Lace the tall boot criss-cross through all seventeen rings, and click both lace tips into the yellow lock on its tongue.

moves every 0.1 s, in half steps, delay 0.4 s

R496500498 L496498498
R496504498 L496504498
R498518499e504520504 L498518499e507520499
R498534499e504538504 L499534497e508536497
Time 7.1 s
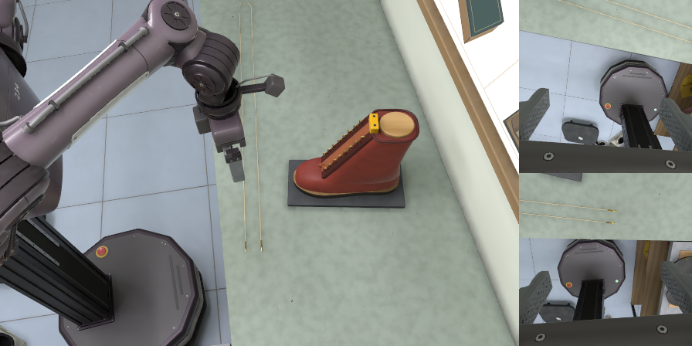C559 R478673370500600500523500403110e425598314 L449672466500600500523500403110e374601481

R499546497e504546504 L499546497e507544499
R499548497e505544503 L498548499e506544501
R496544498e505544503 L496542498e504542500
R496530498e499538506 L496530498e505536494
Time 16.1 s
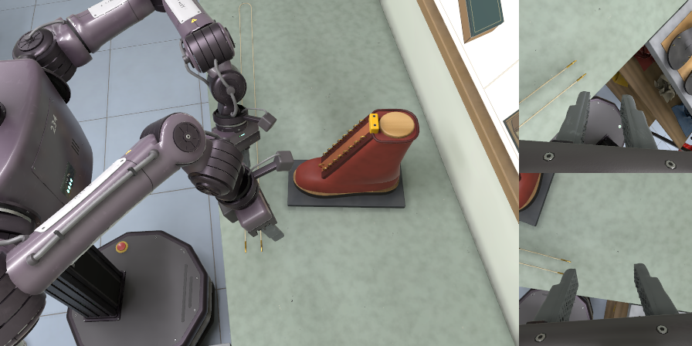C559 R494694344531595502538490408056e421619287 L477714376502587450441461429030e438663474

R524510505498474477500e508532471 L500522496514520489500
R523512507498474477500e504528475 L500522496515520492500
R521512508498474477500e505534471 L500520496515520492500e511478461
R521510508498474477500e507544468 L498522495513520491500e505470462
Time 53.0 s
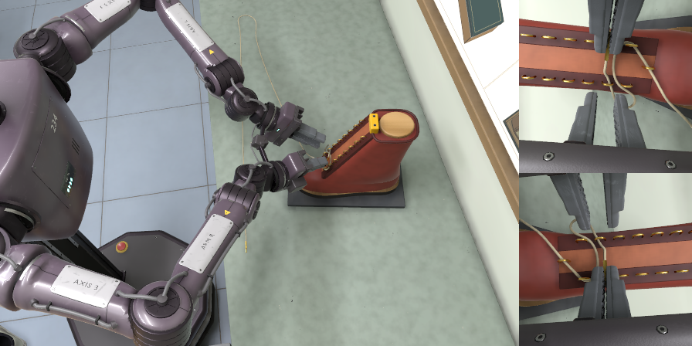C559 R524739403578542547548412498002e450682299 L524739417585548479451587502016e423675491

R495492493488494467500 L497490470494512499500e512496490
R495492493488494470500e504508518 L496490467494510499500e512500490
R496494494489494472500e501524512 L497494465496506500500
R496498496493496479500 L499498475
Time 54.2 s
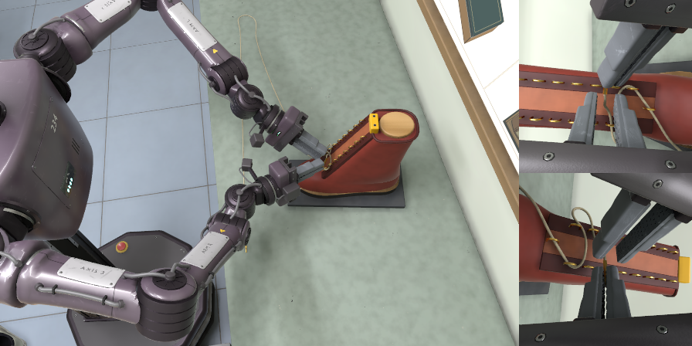C559 R523737401586511550502402518002e452681304 L523736406579546459451587503016e424674490

hold
L498498499
L498500499500500500488
hold
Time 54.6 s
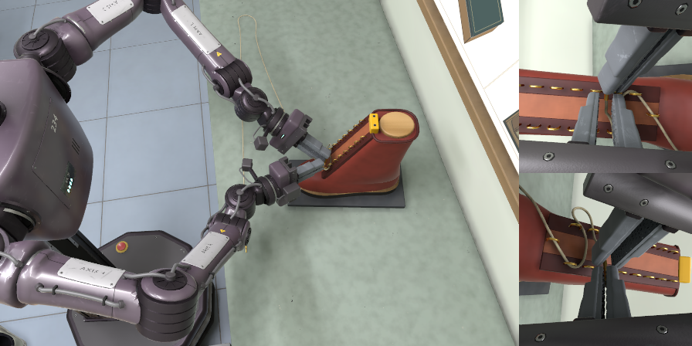C559 R523737401586511550503402518002e452681304 L526737405579545458452587503012e426675489

hold
hold
hold
hold
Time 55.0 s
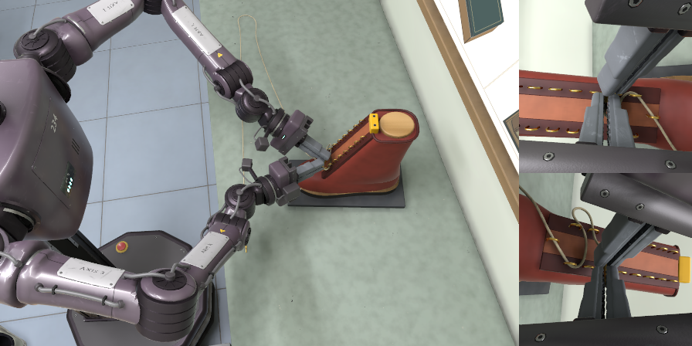C559 R523737401586511550503402518002e452681304 L526738405579545458452587503003e426675488

R498496499500500500510
hold
hold
R496498498
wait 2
R494498486502500501500e495512484 L497496501500496500500
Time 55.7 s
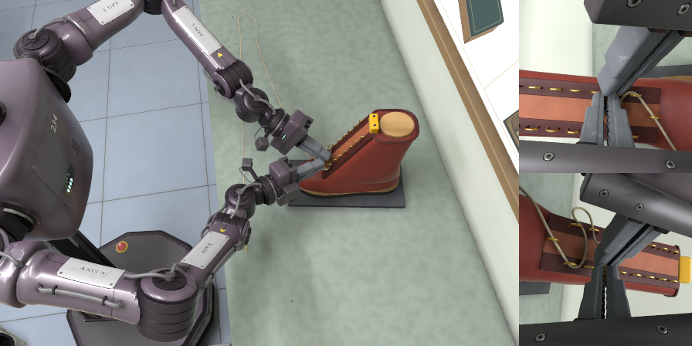C559 R523737401586512549503402518002e452681304 L526738405579545458452587503003e426675488

R488494467504498504500e485514454 L496496504502488501500
R488492458508494511500e480502441 L493494505505480503500
R494494463511490519500e484492447 L492494507507472504500
R502498474512488524500 L492494512507468504500
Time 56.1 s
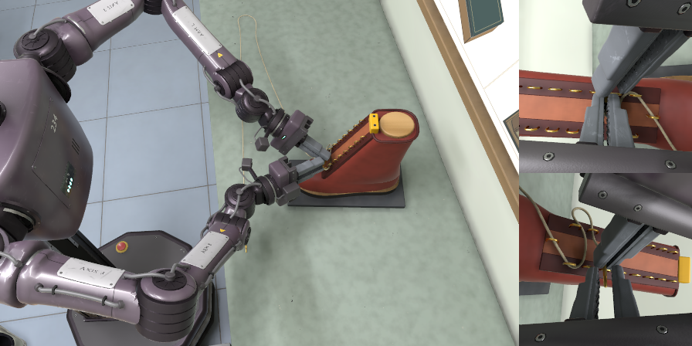C559 R522737401586512550503402518012e452681304 L526738405579545458452587503003e427675488

R505500485514488525500 L493494514508466502500
R505502487514488525500 L496496516510464503500
R505500487514486525500 L498498513509464504500
R507500486514486525500 L499498511507464504500
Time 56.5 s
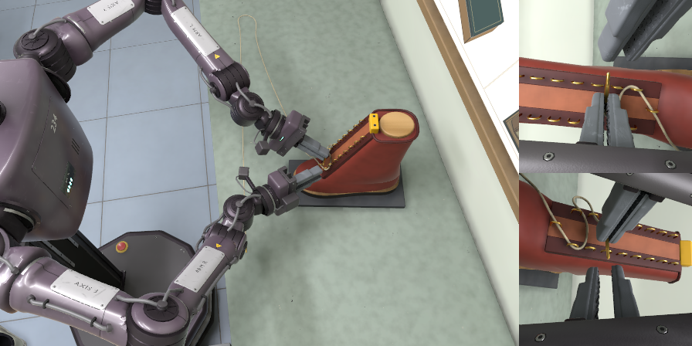C559 R521736393583516554511401513012e448681293 L525737406583548472450586498003e428675487

R507500486512488524500 L499498511507464504500e538530447
R505500489512488521500 L502498510507468504500e533536443
R504500493511490519500 L501498507507474504500
R503500495509492513500 L497502505505482503500
